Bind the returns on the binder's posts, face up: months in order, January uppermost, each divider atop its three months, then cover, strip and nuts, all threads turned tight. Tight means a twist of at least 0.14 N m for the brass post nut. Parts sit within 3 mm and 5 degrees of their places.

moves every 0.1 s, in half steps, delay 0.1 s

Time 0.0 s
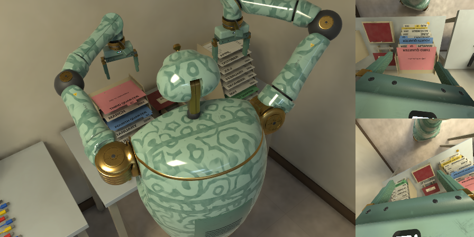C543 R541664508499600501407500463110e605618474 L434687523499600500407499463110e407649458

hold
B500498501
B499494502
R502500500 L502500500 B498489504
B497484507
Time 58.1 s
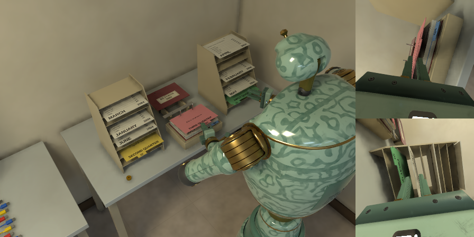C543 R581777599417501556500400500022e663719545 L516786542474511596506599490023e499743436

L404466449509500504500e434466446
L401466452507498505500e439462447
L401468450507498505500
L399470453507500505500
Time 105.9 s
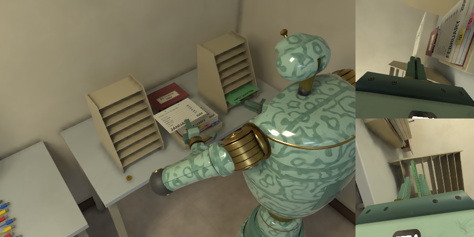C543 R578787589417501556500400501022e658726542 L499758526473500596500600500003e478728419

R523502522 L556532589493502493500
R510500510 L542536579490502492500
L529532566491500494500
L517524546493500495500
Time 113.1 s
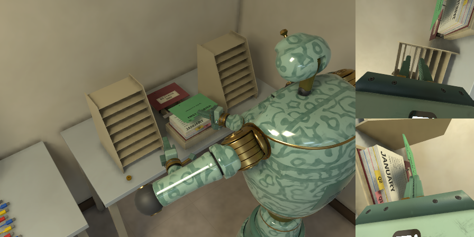C543 R512768552418511555493401510001e620731538 L473754491473500596500600500022e470707387

R504530499
R502536498
R502536498
R502532498
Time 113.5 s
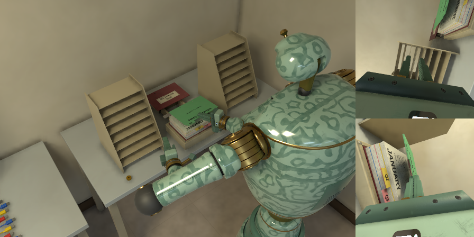C543 R512774552418511555493401510001e619733536 L473754491473500596500600500022e470707387

R502524500
R500514498
R500506500
hold
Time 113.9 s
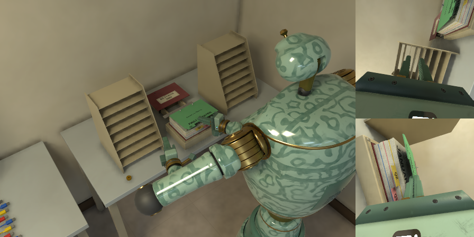C543 R512779552418511556493401510001e618735534 L473754491473500596500600500022e470707387

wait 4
R500498498
hold
hold
L500498500500500500540
R500496500500500500512 L500498500500500500540
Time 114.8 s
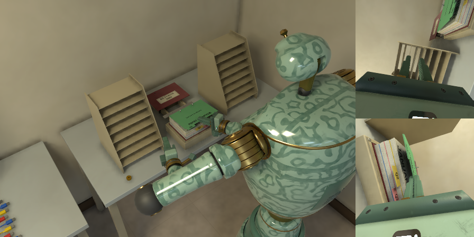C543 R512779552418512556493401510001e617735534 L473754491473500596500600500022e470707387

L500498500500500500540
L500500498500500500540
L502500498500500500540
R504500497 L502500500500500500540
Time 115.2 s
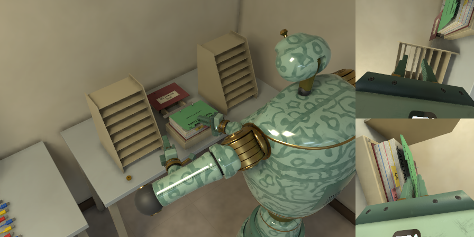C543 R512779552418512556493401510013e617735534 L473754491473500596500600500037e470707387

R511500486 L502498500500500500537
R523500471 L500498500
R540500455
R558504444498502500500
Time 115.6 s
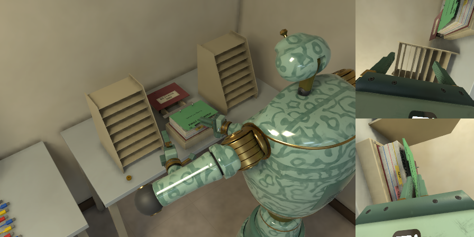C543 R514779550418512556493401510013e620736534 L473754491473500596500600500100e470707387

R580514452497504496500e563514500
R599522466495504495509
R608528477493506495500
R610530480493506495500
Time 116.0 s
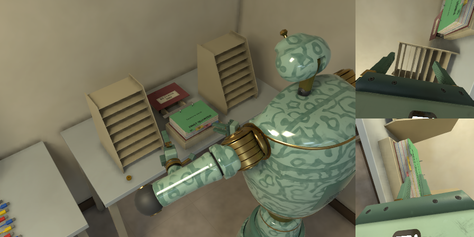C543 R533782539419516557490401513022e632739534 L473754491473500596500600500100e470707387

R608530479493506493500
R608532479493506493500
R608538479490506492500
R606544477490506490500
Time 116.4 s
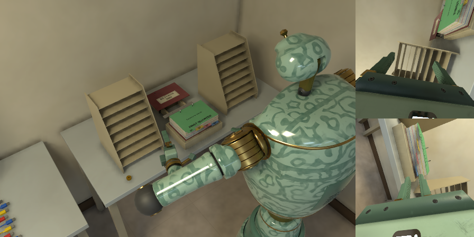C543 R556789535423523559486403519022e650739532 L473754491473500596500600500100e470707387

R601548476490506490500
R599556474487508488500e548494484
R595562473487508486500
R592568472487508484500
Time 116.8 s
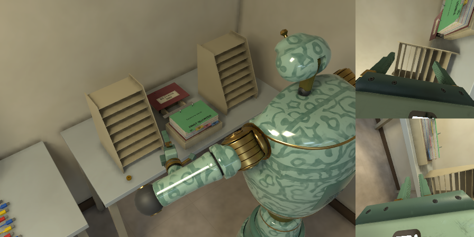C543 R577800530428535560479407528022e663737530 L473754491473500596500600500100e470707387

R588574471484508483500
R584578469482508481500
R578584470482508481500
R575588469482508479500 L500500500
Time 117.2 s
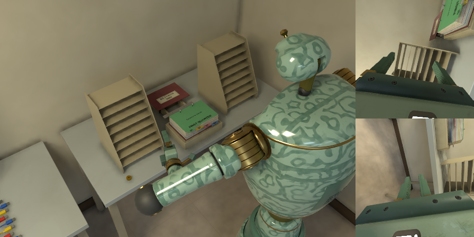C543 R595816524437550559469414540022e669738525 L473754491473500596500600500100e470707387

R573590467482508479500
R573590467481508477500
R573590467479508478500
R571588468480506480500e486520480
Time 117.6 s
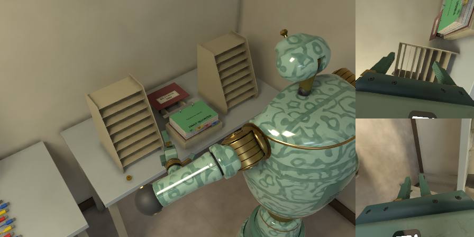C543 R610835518449566555460425553022e670741519 L473754491473500596500600500100e470707387

R573588467482508479500e482522479
R571584468482508479500e480522473
R564574471482506481500
R551560478484506483500
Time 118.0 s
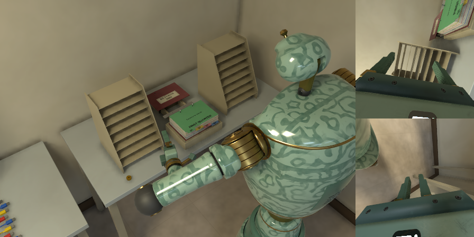C543 R625853512462579548453439564022e667746514 L473754491473500596500600500100e470707387

R535542483489504488500
R522526489495502493500
R511512494
hold
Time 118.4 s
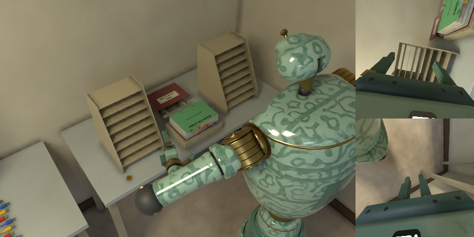C543 R632862509468584543451446569022e664749510 L473754491473500596500600500100e470707387

R500498500500500498500
hold
hold
hold
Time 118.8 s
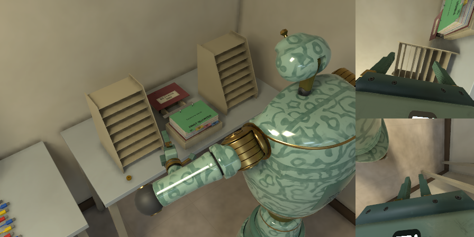C543 R632862509469585543451447569022e664749510 L473754491473500596500600500100e470707387

L502498502499502504500
L509496502498504511500
L516494507496510521500
L525492511492514534500
L533490514491520549500e493490507
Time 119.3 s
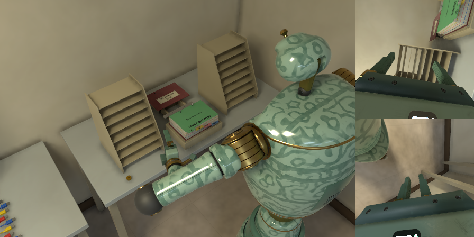C543 R632862509469585543451447569022e664749510 L475753492476500597492600499100e470706387

L542488514490524561500e493488507
L548488515490528571500e494488503
R500500500 L554492514492532583500e495488505
L557496511494536595500e493486507
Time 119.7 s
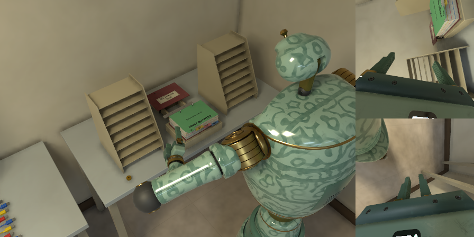C543 R632862509469585543451447569022e664749510 L483751495492501600451587496100e469705388

L559500509496538607500e493486507
L558506503500542616500e493484505
L555512497504544624500e493482505
L546520493509548631500e493480505
